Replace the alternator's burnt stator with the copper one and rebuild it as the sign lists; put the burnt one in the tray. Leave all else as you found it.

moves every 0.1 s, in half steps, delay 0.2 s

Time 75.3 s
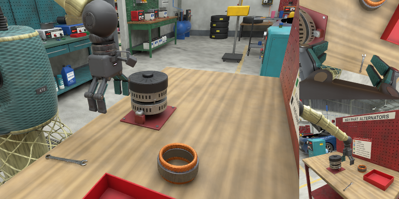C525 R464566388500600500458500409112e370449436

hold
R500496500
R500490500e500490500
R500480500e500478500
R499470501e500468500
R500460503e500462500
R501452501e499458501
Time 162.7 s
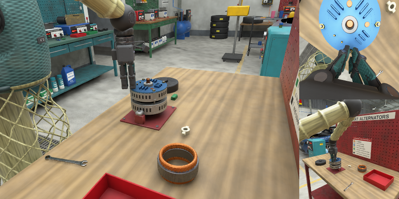C525 R472568433500600500510500400009e403449357

R507500493499400499500e497522486
R507500496499408499500e500522489
R506500497499442499500e498512493
R500500500500486500510
R497500503500538500508e500492506
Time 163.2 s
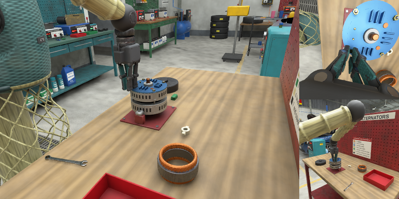C525 R474568431500600500585500447009e401456352

R494500506499578499500e503482511
R493500510499596499500e506476517
R493500510500600500500e506474520
R496500510500602500500e507474521
R497500511500604500500e510472524
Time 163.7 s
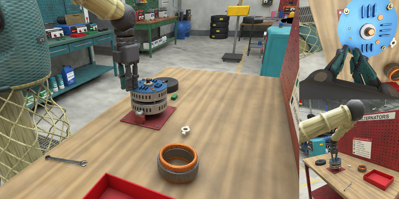C525 R473568431501600500559499419017e402453353

R500500511500604500500e510470527
R503500511500604500500e510470530
R503500511500604500500e510468532
R506500508500602500500e512468534
R507500507500594500500e510470532
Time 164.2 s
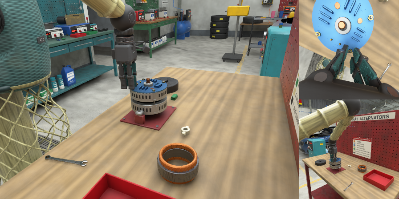C525 R473568434500600500458500409017e405443362

R504500504500558500500e506482520
R500500503499514499489
R497500497500462500500e495514485
R494500494500420500500
R494500492500402500500e488534463
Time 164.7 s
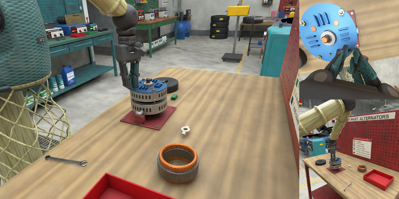C525 R473568436500600499420499440011e406440365

R496500490500396500500e488538461
R498500490499394501500e488536463
R500500489499394501500e491532472
R501500490500396500500e490528476
R504500490500398500500e493526479
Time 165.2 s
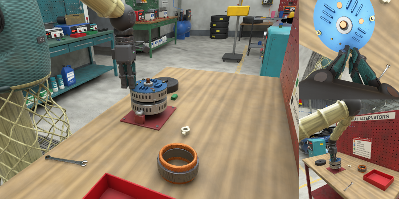C525 R472568433500600500500500400009e403449356

R506500491499400501500e495526482
R507500493499402501500e498524484
R507500496500408500500e498522487
R506500497500442500500e498512493
R503500500499478499500
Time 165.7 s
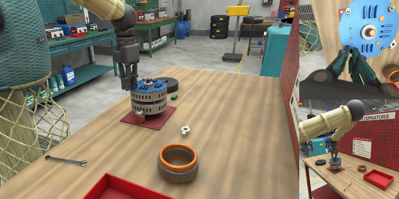C525 R474568431500600500581500441009e401456351

hold
hold
R496500504500542500510
R493500507500584500508e502482510
R493500510500598500500e503480511
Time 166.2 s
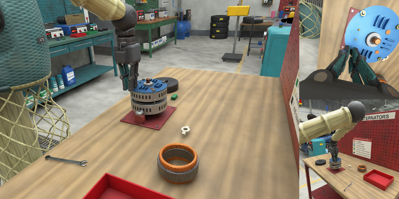C525 R474568430500600500588500453009e402455352

R493500510501600499500e503478514
R496498510500602500500e506472520
R499500510500602500500e509472525
R500500511500604500500e510470527
R502498513500604500500e510470530
